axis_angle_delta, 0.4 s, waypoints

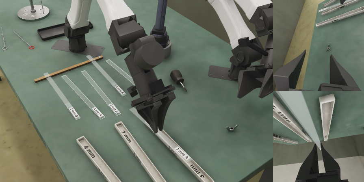R 438 94 67, 48 55 -68, -77 64 -2, 14. L 281 318 108, 80 -10 -58, -53 -58 -62, 75. Camera 985 182 674, -73 -19 -66, -27 96 1

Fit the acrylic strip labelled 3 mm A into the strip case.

right position: 0.7 5.2 -0.4; rotation: 0.45 -0.36 0.82 1.0; gripper: 0.4
